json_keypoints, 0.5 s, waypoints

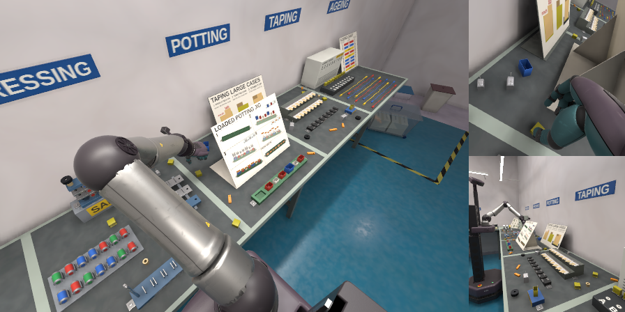R 595 -250 102, 28 3 -96, 6 -100 -1, 25, tips 15 19 125, 15 74 126, 6 43 74, -10 41 66, -21 39 59. Base. Head -45 44. Camera 1 96 759, 51 -51 -70, -71 -70 0
{"arm": {"points": [561.6, -253.4, 217.3, 593.4, -227.4, 102.3, 596.1, -272.3, 101.7], "thumb": [14.8, 18.9, 124.7], "index": [15.0, 74.2, 125.7], "middle": [6.2, 43.5, 74.0], "ring": [-9.8, 40.5, 65.9], "little": [-21.5, 39.2, 59.1]}, "base": [0.0, 0.0, 0.000], "head": [-0.789, 0.768]}

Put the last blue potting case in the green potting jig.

{"arm": {"points": [648.1, -338.3, 209.1, 699.2, -342.1, 98.3, 676.8, -380.5, 98.3], "thumb": [15.0, 19.4, 124.7], "index": [14.9, 74.2, 125.7], "middle": [6.1, 43.6, 74.0], "ring": [-9.8, 40.6, 65.3], "little": [-21.3, 39.2, 59.1]}, "base": [0.4, 0.3, 0.000], "head": [-0.786, 0.769]}
